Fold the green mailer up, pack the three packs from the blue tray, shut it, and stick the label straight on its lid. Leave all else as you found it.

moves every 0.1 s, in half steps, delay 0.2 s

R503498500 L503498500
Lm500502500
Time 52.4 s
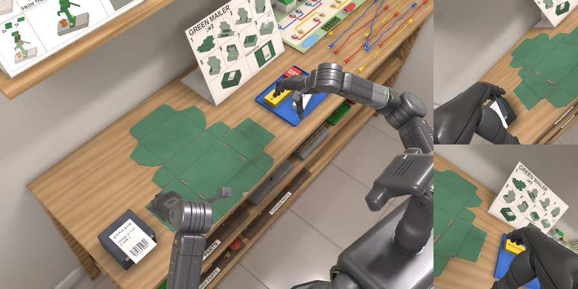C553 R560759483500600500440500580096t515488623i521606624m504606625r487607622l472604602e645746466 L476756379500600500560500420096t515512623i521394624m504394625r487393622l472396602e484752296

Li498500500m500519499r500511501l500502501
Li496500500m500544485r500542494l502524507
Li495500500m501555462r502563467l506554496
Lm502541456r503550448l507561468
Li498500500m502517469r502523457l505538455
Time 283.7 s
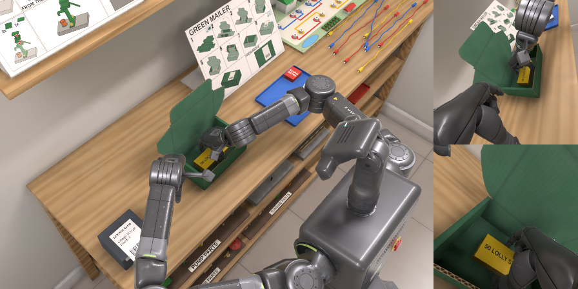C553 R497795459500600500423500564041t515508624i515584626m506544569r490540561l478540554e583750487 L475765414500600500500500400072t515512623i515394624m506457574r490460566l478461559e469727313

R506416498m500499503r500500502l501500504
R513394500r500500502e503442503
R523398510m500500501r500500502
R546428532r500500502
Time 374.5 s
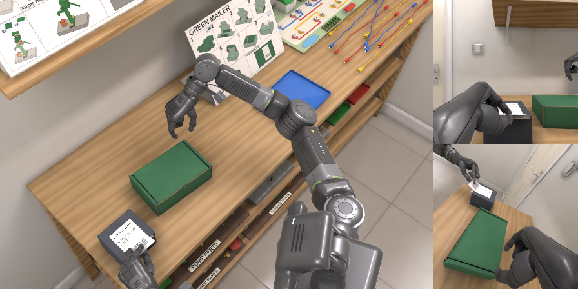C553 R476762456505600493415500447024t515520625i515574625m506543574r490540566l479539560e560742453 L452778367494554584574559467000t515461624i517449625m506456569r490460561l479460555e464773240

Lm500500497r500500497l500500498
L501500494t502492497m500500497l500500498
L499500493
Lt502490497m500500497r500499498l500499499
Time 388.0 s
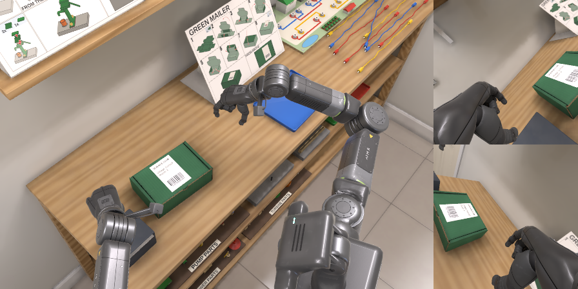C553 R511755465491600502405491531041t515508624i515586625m506543574r490540566l478539560e610739449 L434755387489597523543526413034t515487624i515420625m507456574r490459566l478461559e456713275

hold
hold
L502496496
hold
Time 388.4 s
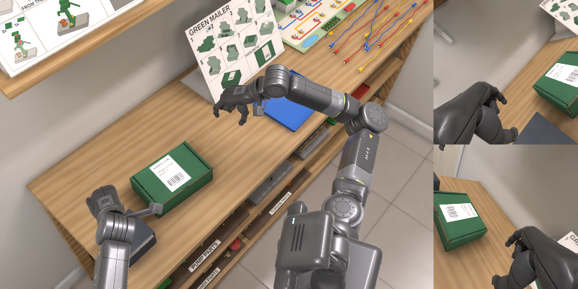C553 R511755465491600502405491531041t515508624i515586625m506543574r490540566l478539560e610739449 L434755387489597523543526413034t515487624i515420625m507456574r490459566l478461559e456713275

hold
hold
hold
hold
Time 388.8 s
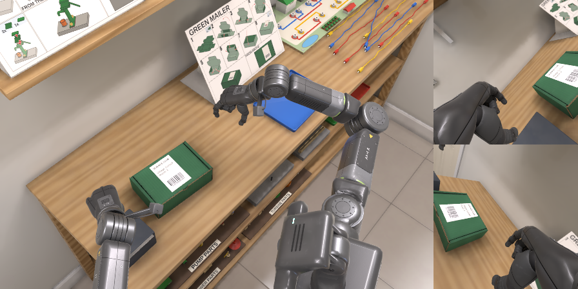C553 R511755465491600502405491531041t515508624i515586625m506543574r490540566l478539560e610739449 L434755386489597523543526413034t515487624i515420625m507456574r490459566l478461559e456713275

done
